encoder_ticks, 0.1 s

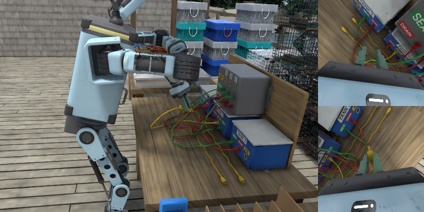R joints 110 37 -109 132 -119 96 -40, 393 -194 236, 38 -30 -88, -67 -74 -4, 14. L joints 107 28 -102 107 -118 92 -63, 506 148 248, 40 28 -87, 58 -82 0, 27. Torso joints 485. Base. Camera 72 -1358 738, 14 91 -38, 99 -14 3
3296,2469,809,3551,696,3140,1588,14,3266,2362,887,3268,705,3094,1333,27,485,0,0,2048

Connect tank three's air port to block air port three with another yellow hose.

3327,2417,843,3535,726,3121,1529,0,3243,2385,878,3263,700,3116,1408,27,485,0,0,2048
